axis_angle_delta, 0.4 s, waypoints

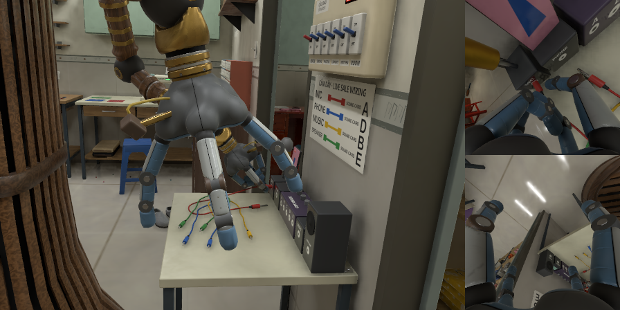R 398 -459 1048, 25 0 -97, 1 100 0, 195, tips 0 -110 179, 109 0 179, 0 109 179, -109 0 179. L 601 203 824, 67 0 -74, 0 -100 0, 27, tips 0 20 175, -27 0 110, 0 -27 178, 15 0 140. Base. Camera 356 -945 1248, 11 96 -26, 99 -10 4

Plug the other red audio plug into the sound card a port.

right position: 0.0 0.0 0.0; thumb: 0.0 0.0 0.0; index: 0.0 0.0 0.0; middle: 0.0 0.0 0.0; ring: 0.0 0.0 0.0
left position: -9.4 -3.6 7.5; rotation: -0.05 0.93 0.36 17.0; gripper: 2.8; thumb: 0.0 -0.1 -0.1; index: 0.1 0.0 0.3; middle: 0.0 0.0 0.0; ring: 0.7 0.0 -1.2
base: 0.0 0.0 0.0
